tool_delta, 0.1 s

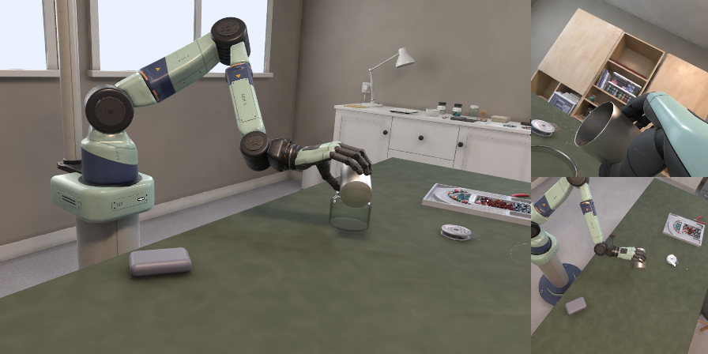R 219 259 987, 76 62 -19, 57 -78 -27, 60, tips 16 9 125, 21 84 125, 4 84 125, -12 84 122, -27 80 109. Camera 398, 2 26 97, 100 -6 0

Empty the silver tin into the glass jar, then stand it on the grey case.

R503501498498493490485t502527496i500485499m501492499r499496500l500499500
